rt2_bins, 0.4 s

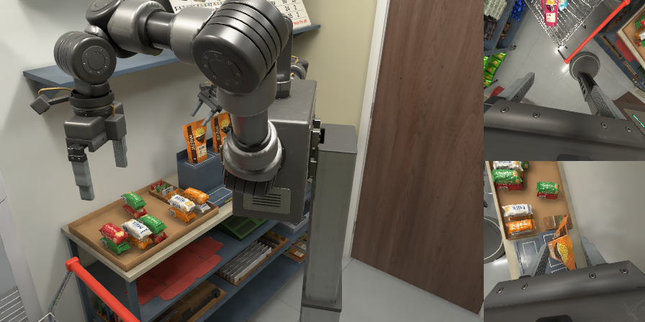R 445 -538 1206, 53 24 -81, 80 -45 40, 60. L 296 447 1474, 0 0 -100, 0 -100 0, 110. Base. Camera -71 1017 1822, 19 -87 -45, -98 -21 0

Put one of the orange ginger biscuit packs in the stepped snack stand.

0 101 172 99 126 155 19 115 128 128 128 128 128 128 0 128 128 128
